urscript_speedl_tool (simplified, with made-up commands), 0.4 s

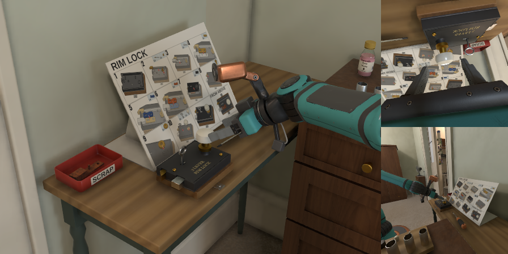R 80 596 1026, -73 57 38, -47 -1 -88, 70. Base. Camera 725, 0 50 87, 100 -1 0

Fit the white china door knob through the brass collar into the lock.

speedl(in_tool([-0.039, 0.012, -0.089, 0.00, 0.00, 0.00]), a=5)
rq_move(92)
set_base([0.000, 0.000, 0.000])
